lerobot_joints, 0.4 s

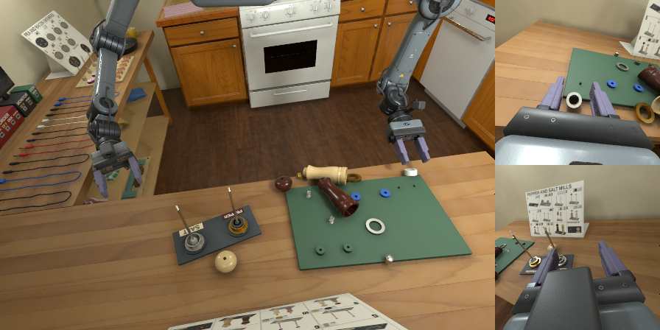R joints 15 42 -41 87 -9 15 38, 580 -171 187, 70 69 -18, 70 -71 0, 78. L joints -21 64 -74 79 80 -15 -98, 218 575 66, 89 32 -33, 34 -94 0, 50. Torso joints 701. Base. Camera 898 328 686, -64 -28 -71, -29 95 -11
{"right_j1.pos": 14.8, "right_j2.pos": 42.5, "right_j3.pos": -41.3, "right_j4.pos": 86.7, "right_j5.pos": -8.5, "right_j6.pos": 15.4, "right_j7.pos": 38.3, "right_grip.pos": 83, "left_j1.pos": -20.9, "left_j2.pos": 64.3, "left_j3.pos": -74.2, "left_j4.pos": 78.6, "left_j5.pos": 80.0, "left_j6.pos": -14.7, "left_j7.pos": -98.5, "left_grip.pos": 53, "t1.pos": 700.8, "forward.pos": 0.0, "left.pos": 0.0, "turn_left.pos": 0.0}

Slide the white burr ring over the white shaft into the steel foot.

{"right_j1.pos": 14.8, "right_j2.pos": 42.5, "right_j3.pos": -41.3, "right_j4.pos": 86.7, "right_j5.pos": -8.5, "right_j6.pos": 15.4, "right_j7.pos": 38.3, "right_grip.pos": 83, "left_j1.pos": -20.5, "left_j2.pos": 63.0, "left_j3.pos": -74.0, "left_j4.pos": 76.8, "left_j5.pos": 78.9, "left_j6.pos": -14.4, "left_j7.pos": -97.5, "left_grip.pos": 53, "t1.pos": 700.6, "forward.pos": 0.0, "left.pos": 0.0, "turn_left.pos": 0.0}
